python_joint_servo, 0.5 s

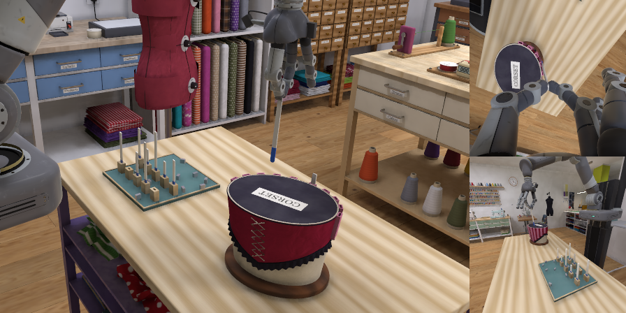R joints 7 30 -10 79 -19 86 -60, 652 -148 1163, 0 0 -100, 95 30 0, 0, tips 0 -11 175, 30 99 175, 0 8 178, -30 99 175. Torso joints 820. Base. Camera -201 -898 1520, 63 65 -42, 73 -68 4
arm.servo_j([0.124, 0.517, -0.181, 1.374, -0.336, 1.493, -1.050])
arm.gripper.move(0.000)
arm.move_thumb(0.000, -0.011, 0.175)
arm.move_index(0.030, 0.099, 0.175)
arm.move_middle(0.000, 0.008, 0.178)
arm.move_ring(-0.030, 0.099, 0.175)
torso.move(0.820)
base.move(0.000, 0.000, 0.000)

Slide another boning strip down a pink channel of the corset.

arm.servo_j([0.179, 0.618, -0.211, 1.256, -0.327, 1.521, -1.198])
arm.move_thumb(0.000, 0.010, 0.163)
arm.move_middle(0.000, -0.024, 0.158)
base.move(0.000, 0.000, 0.001)
